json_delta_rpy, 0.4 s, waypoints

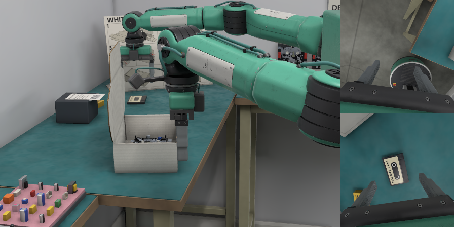R 685 -647 83, -2 -1 -100, -100 10 2, 98. L 536 279 142, 0 0 -100, -1 -100 0, 80. Base. Camera 549 1372 524, 1 -96 -27, -100 0 -2

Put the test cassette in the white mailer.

{"right": {"position": {"x": 1.6, "y": -0.9, "z": -44.5}, "rotation": {"roll": 0.1, "pitch": 0.0, "yaw": 2.6}, "grip": 0.82}, "left": {"position": {"x": 0.0, "y": -0.1, "z": 0.0}}}
